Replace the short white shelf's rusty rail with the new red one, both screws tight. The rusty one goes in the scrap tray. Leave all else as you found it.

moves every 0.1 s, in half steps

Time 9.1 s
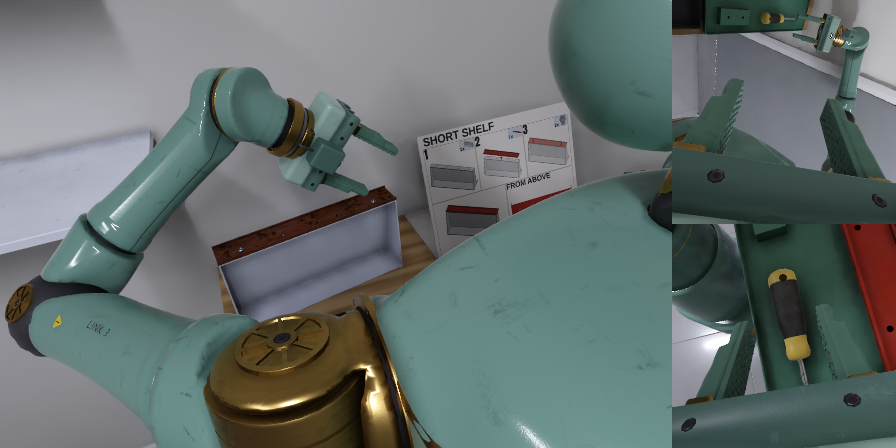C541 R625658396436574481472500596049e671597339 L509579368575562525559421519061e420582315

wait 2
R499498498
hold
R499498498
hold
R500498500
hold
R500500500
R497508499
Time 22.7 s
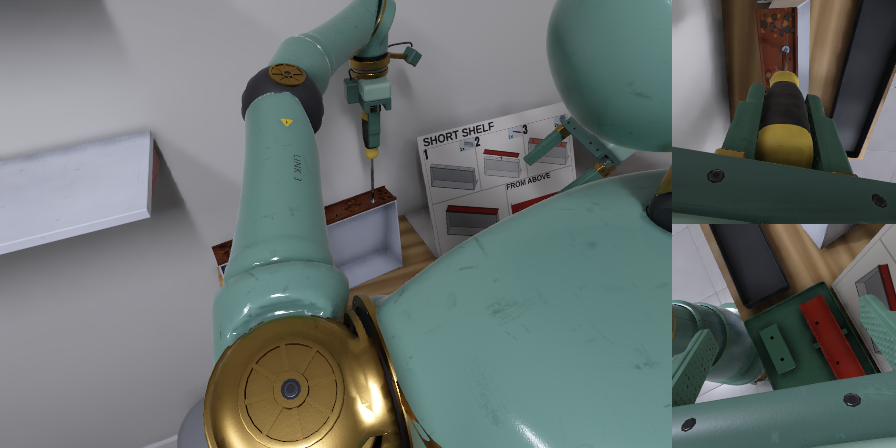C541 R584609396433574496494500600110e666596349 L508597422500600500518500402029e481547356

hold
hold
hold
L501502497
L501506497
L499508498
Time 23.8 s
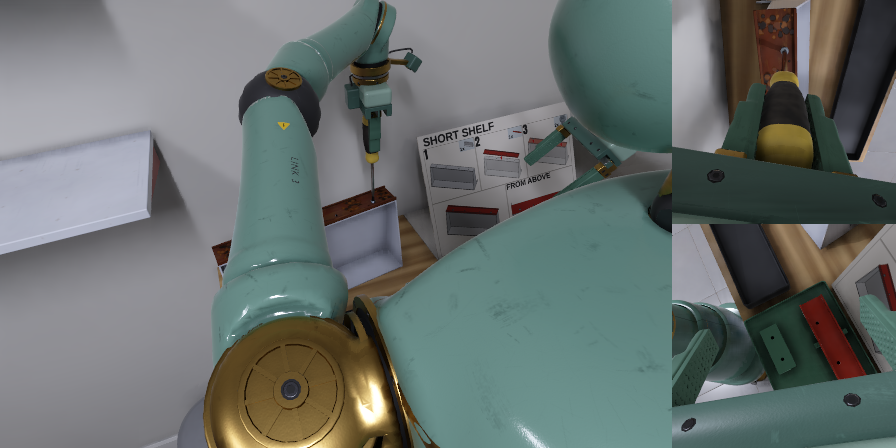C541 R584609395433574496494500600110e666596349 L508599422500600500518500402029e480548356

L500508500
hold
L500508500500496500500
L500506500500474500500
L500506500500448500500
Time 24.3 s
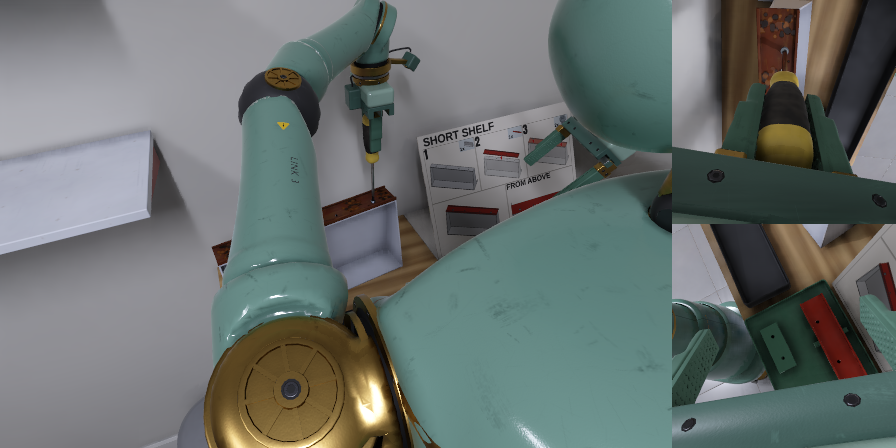C541 R584609395433574496494501600110e665595349 L508599422500600500526500403029e480548356

L498504501498418501500
L498504501497394499500
L497504499498382501500e492514502
L497504499498382501500
L497504499498380501500
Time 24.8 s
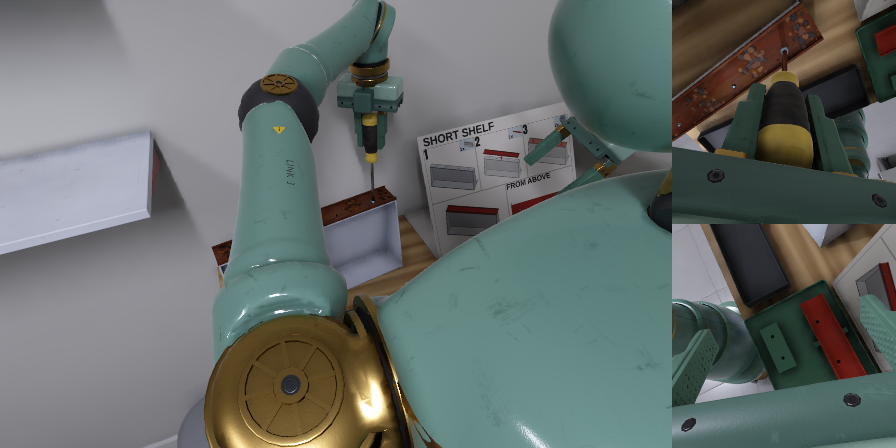C541 R584609396433574496494501600110e666595349 L508599422500600500596499473029e479550356

L497504499498380501500
L497504499498380501500
L497504499498380501500
L499504498499380503500
L499504498499382503500
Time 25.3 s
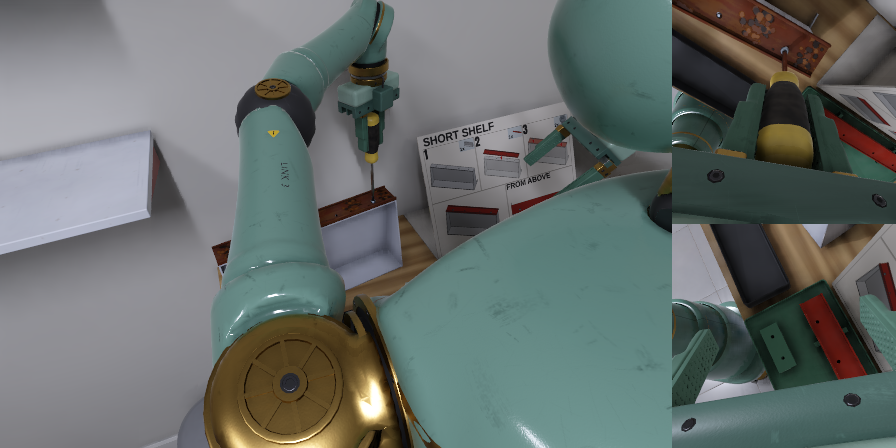C541 R584609396433575496494501600110e665595349 L508599422500600500567500574029e478551356

L499504498498382501500
L499504498498380501500
L499504498498380501500
L499504498498380501500e497518504
L499504498498380501500
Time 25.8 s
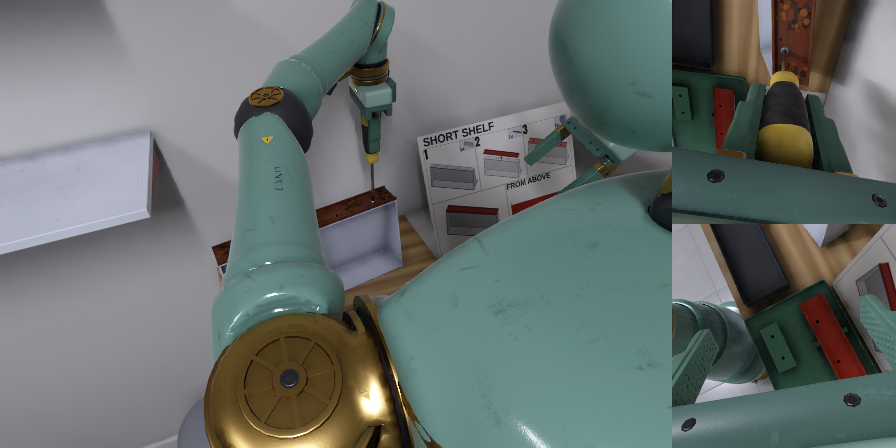C541 R584609396433574496494501600110e666595349 L508599421501600500476500597029e477554357

L500504500498380501500
L500504500498380501500
L500504500498390501500
L500504500498430501500
hold
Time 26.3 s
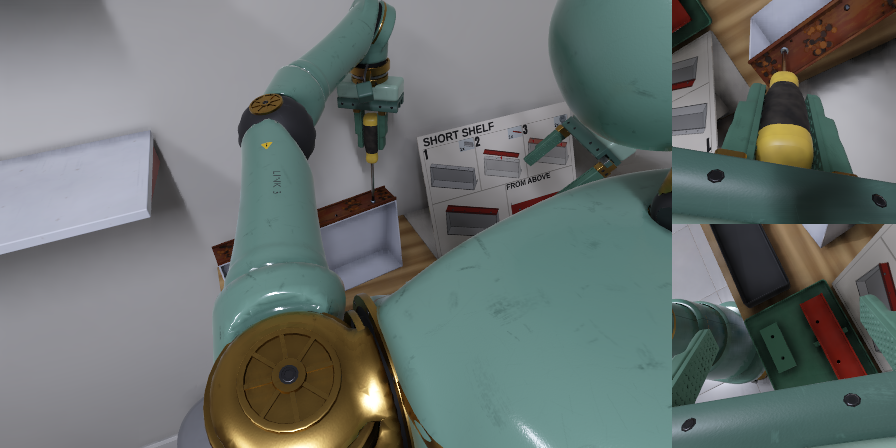C541 R584609396433574496494501600110e665595349 L508599421500600500406501535029e477556357

L499504498500494500500
hold
hold
L500496500
L500490500500508500500
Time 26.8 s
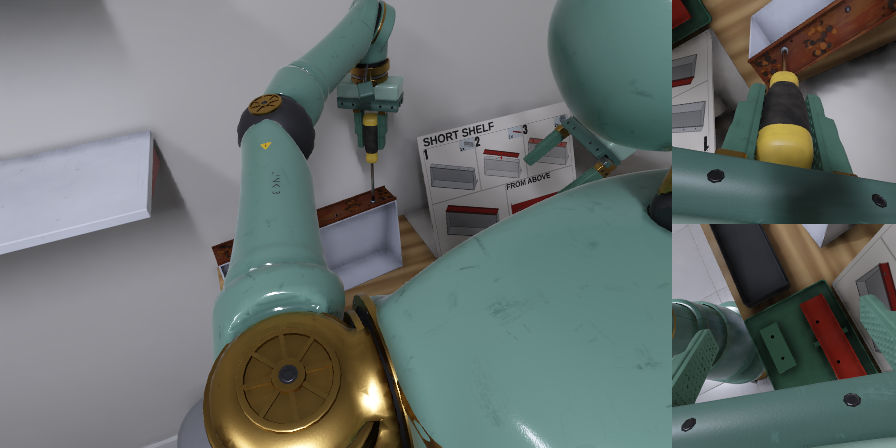C541 R584609396433575495494501600110e665595349 L508599421501600500406501535029e477556357

L499488498500550500500
L496494497502592499500
L497498499502612499500
L497498499503616501500
L499498498503618501500
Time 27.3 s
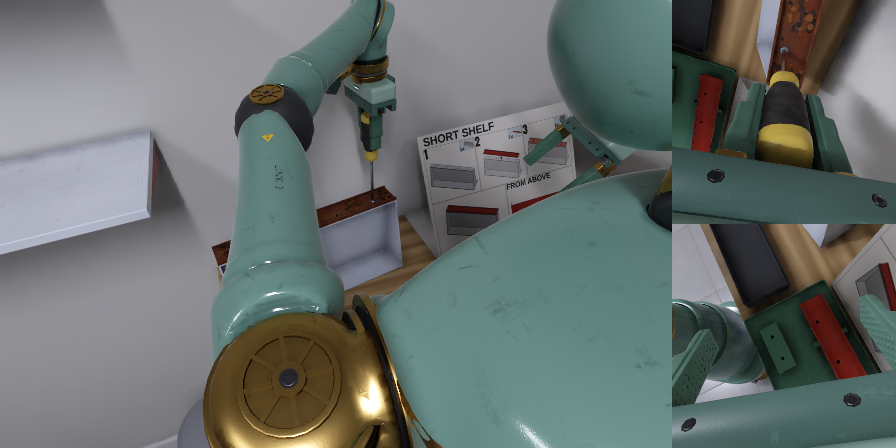C541 R584609396433575496494501600110e665595349 L508598421500600500458500591029e477553357

L499498498502618499500
L498498501502618499500
L498498501502618499500
L498498501502618499500
L501498502502618499500
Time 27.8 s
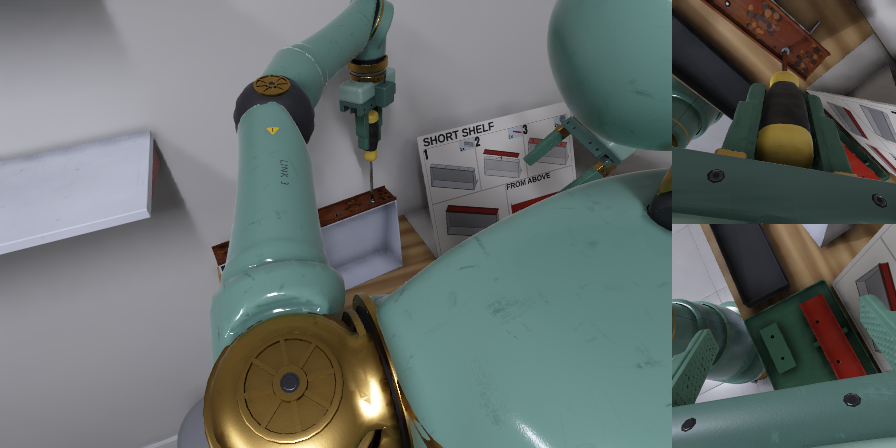C541 R584609396433575496494501600110e665595349 L507598422500600500561500579029e478550356

L501498502502618499500
Re502500499 L500498500503618498500e500502500
L500498500503618498500
L500500500502618499500
L503500501502618499500
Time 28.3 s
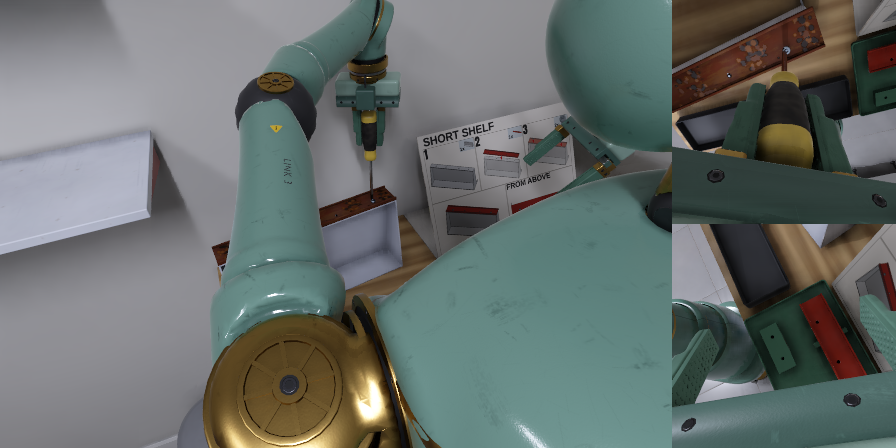C541 R584609396433575496494501600110e666595349 L507598422500600500598500481029e479550356

L504498500502618499500
L502498499502618499500
L501498497502618499500
L501498497502618499500
L501498497502618499500
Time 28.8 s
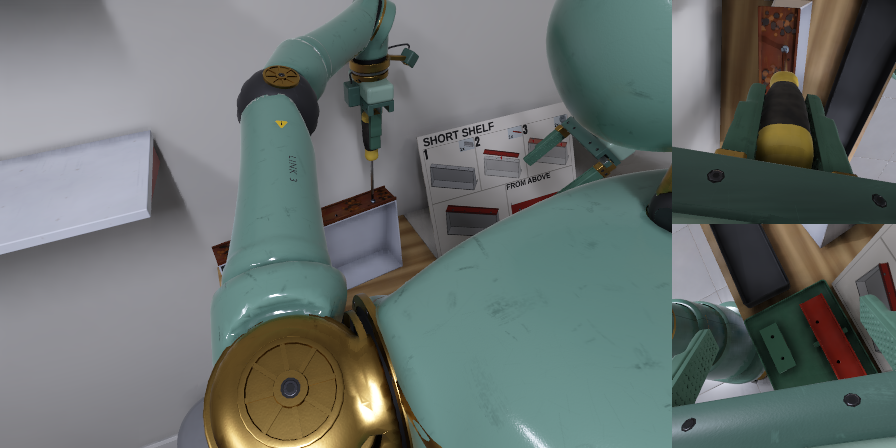C541 R584609396433575496494501600110e666595349 L508598422500600500517500402029e479548356

L502498499502618499500
L502498499502610499500
L501498497500570500500
L499500498500526500500
hold
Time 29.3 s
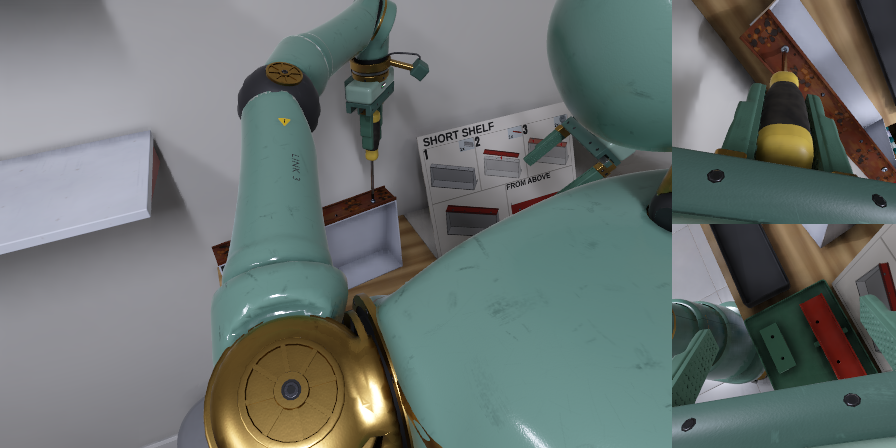C541 R584609396433575496494501600110e666595349 L508598422500600500455500411029e480547356

hold
L501498497500500500500
L503500496
L503506496
L501512497500492500500
L500510500500452500500
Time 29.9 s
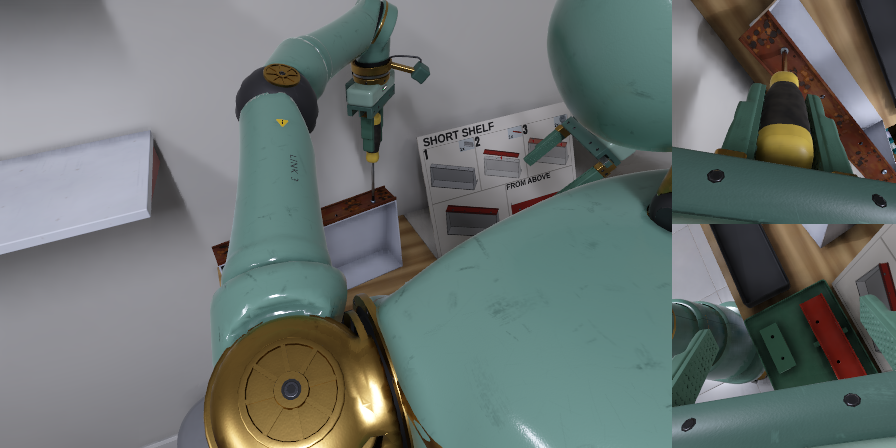C541 R584609396433574496494501600110e666595349 L509599422500600500457500410029e479547356

L498506501497408499500
L498506501497386499500
L498506501498380501500
L498506501498380501500e497514502
L497506499498380501500
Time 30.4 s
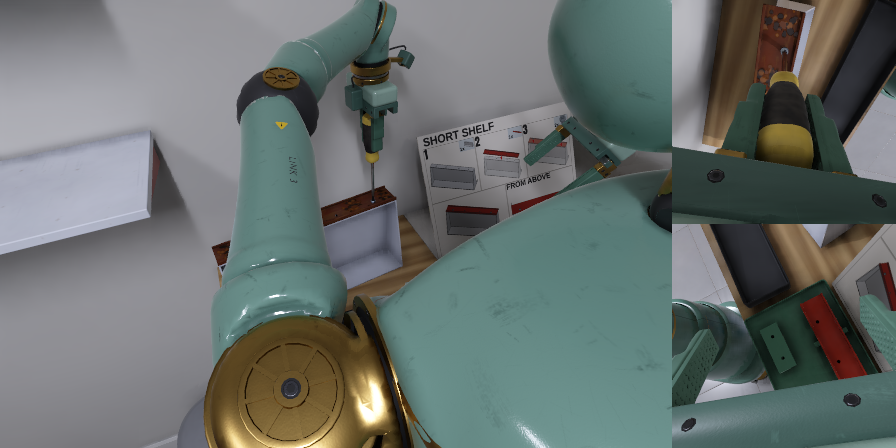C541 R584609396433574496494501600110e666595349 L508599422500600500551500414029e479549356

L497506499497380499500
L497506499497380499500
L499506498498382501500
L499506498497382502500
L499506498497380502500
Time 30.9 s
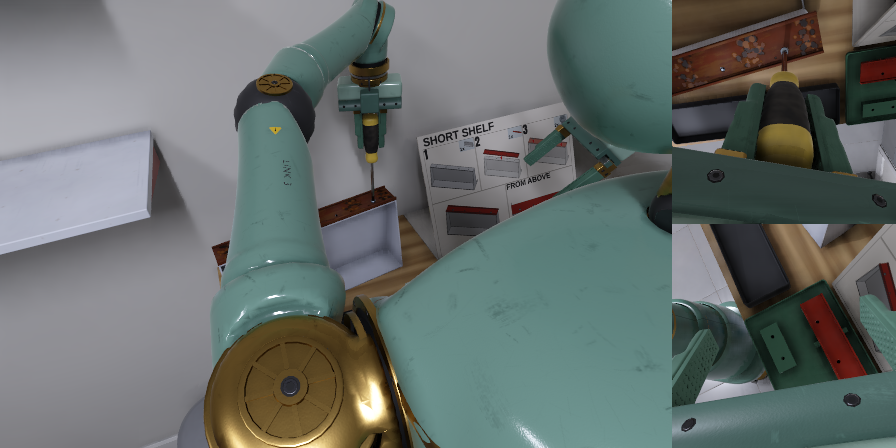C541 R584609396433574496494501600110e666595349 L508599422501600500600499505029e478550356

L498506497498380501500
L498506497498380501500
L498504497497380499500e495518503
L501504497497380502500
L501504497497382502500
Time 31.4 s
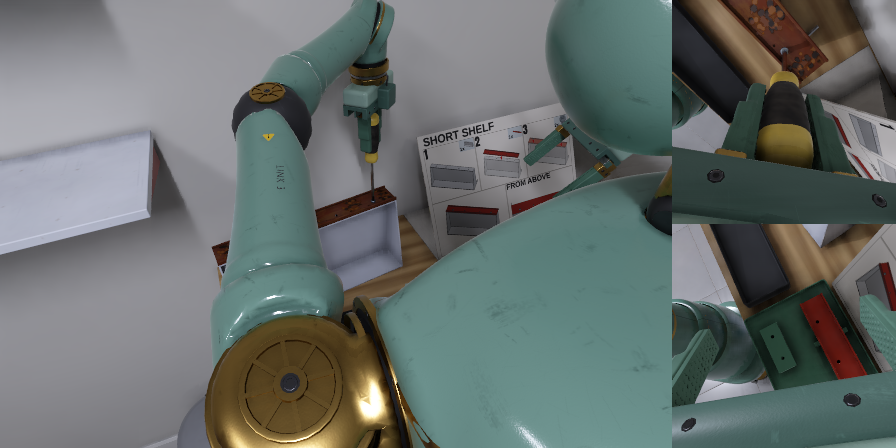C541 R584609396433575496494501600110e666596350 L508599421500600500540500592029e477553357

L501504497498380501500
L500504496497380499500
L499504498497380499500
L501504497497380499500
L502504499497380502500
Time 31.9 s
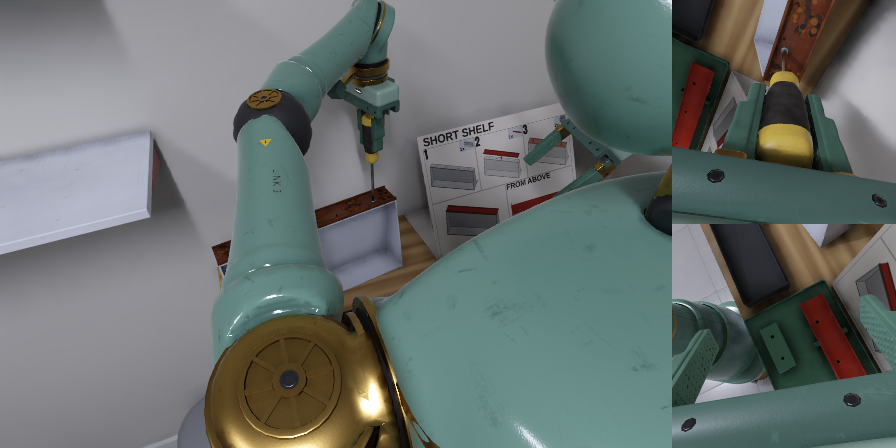C541 R584609396433575496494501600110e666596350 L508599421500600500437500577029e476555357

L502504499498388501500
L501496497497428499500
L499490498499482498500
L499488498499544498500
L499492498502592499500
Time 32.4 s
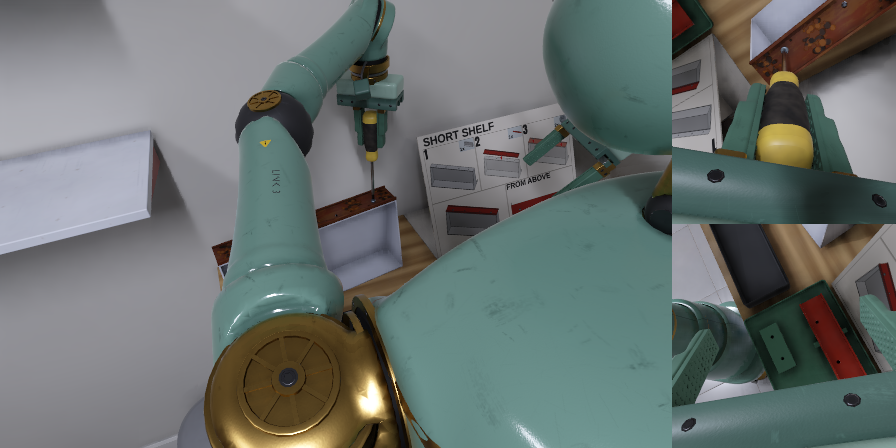C541 R584609396433575495494501600110e666596350 L508598421501600500412501548029e477555357

L499498498503614501500
L497500499503618501500
L497498499502618499500
L497498499502616499500
L498498501502618499500
